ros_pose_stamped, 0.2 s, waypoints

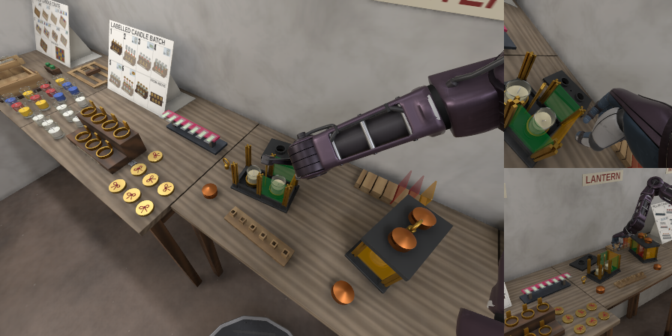R 500 -93 144, 6 -2 -100, 96 -27 6, 8, tips 12 25 105, 13 54 105, 5 36 59, -9 34 52, -18 34 48. Base. Head 4 50. Camera 128 5 591, 64 4 -76, 7 -100 0
pose: {position: {x: 0.4996, y: -0.0932, z: 0.1444}, orientation: {x: 0.795, y: 0.605, z: 0.017, w: 0.026}}
gripper: {position: 0.0076}
thumb: {thumb_x: 0.0123, thumb_y: 0.0250, thumb_z: 0.1045}
index: {index_x: 0.0129, index_y: 0.0539, index_z: 0.1055}
middle: {middle_x: 0.0054, middle_y: 0.0365, middle_z: 0.0586}
ring: {ring_x: -0.0086, ring_y: 0.0343, ring_z: 0.0519}
little: {little_x: -0.0182, little_y: 0.0335, little_z: 0.0481}
base: {forward: 0.0000, left: 0.0000, turn_left: 0.000}
head: {pan: 0.069, tilt: 0.869}

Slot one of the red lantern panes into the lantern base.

pose: {position: {x: 0.5062, y: -0.1520, z: 0.1448}, orientation: {x: 0.725, y: 0.689, z: 0.016, w: 0.021}}
gripper: {position: 0.0075}
thumb: {thumb_x: 0.0123, thumb_y: 0.0251, thumb_z: 0.1045}
index: {index_x: 0.0126, index_y: 0.0546, index_z: 0.1055}
middle: {middle_x: 0.0054, middle_y: 0.0365, middle_z: 0.0596}
ring: {ring_x: -0.0087, ring_y: 0.0342, ring_z: 0.0532}
little: {little_x: -0.0179, little_y: 0.0338, little_z: 0.0482}
base: {forward: 0.0000, left: 0.0001, turn_left: 0.000}
